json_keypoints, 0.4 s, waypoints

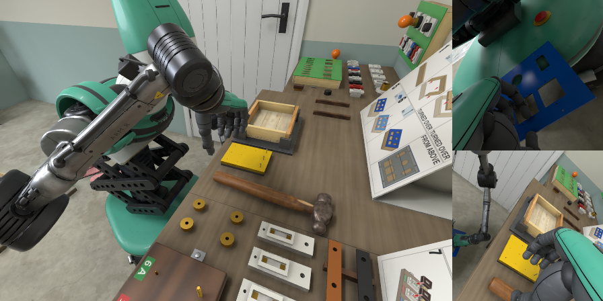R 500 -204 926, -1 5 -100, 1 100 5, 47, tips 15 16 124, 21 77 125, 4 77 125, -13 77 121, -27 80 109. L 318 86 262, 0 -2 -100, 95 30 -1, 13, tips 17 -23 108, 20 -56 109, 6 -45 62, -10 -43 56, -22 -42 51. Base. Camera 661 -530 1185, -31 72 -62, 92 39 -2
{"right": {"points": [501.0, -209.9, 1045.6, 499.7, -237.0, 924.1, 500.6, -170.4, 927.5], "thumb": [14.6, 15.6, 124.4], "index": [20.9, 77.5, 125.5], "middle": [4.1, 77.2, 125.2], "ring": [-13.0, 77.5, 121.4], "little": [-27.1, 80.2, 108.8]}, "left": {"points": [317.6, 88.1, 381.9, 333.0, 90.8, 261.8, 302.1, 81.0, 262.0], "thumb": [16.7, -23.2, 107.6], "index": [19.7, -56.2, 109.3], "middle": [6.5, -45.1, 62.3], "ring": [-9.7, -42.5, 55.9], "little": [-22.1, -41.6, 50.8]}, "base": [0.0, 0.0, 0.000]}

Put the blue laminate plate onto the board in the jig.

{"right": {"points": [500.6, -209.9, 1045.1, 499.4, -237.2, 923.6, 500.3, -170.4, 927.0], "thumb": [14.5, 15.9, 124.4], "index": [20.9, 76.8, 125.6], "middle": [4.1, 77.3, 125.1], "ring": [-12.9, 76.7, 121.4], "little": [-27.0, 80.3, 108.8]}, "left": {"points": [317.0, 88.1, 381.6, 326.6, 88.9, 261.6, 307.5, 82.9, 261.7], "thumb": [16.3, -25.9, 105.2], "index": [19.6, -47.6, 104.1], "middle": [6.5, -45.1, 62.2], "ring": [-9.9, -41.9, 56.4], "little": [-21.6, -41.6, 51.5]}, "base": [-63.7, 0.0, 0.000]}
